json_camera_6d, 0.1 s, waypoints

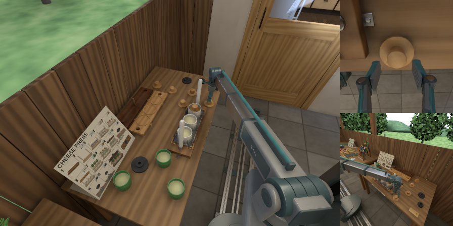R 307 -118 1419, 1 69 73, 36 -68 64, 54. Base. Camera 1030, -1 -68 -73
{"arm": {"position": [0.307, -0.118, 1.419], "rotation": [-0.934, -0.254, 0.251, 0.357, -0.682, 0.638], "gripper": 0.054}, "base": [0.000, 0.000, 0.000]}

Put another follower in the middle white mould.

{"arm": {"position": [0.307, -0.110, 1.428], "rotation": [-0.935, -0.254, 0.250, 0.356, -0.684, 0.637], "gripper": 0.054}, "base": [0.000, 0.000, 0.000]}
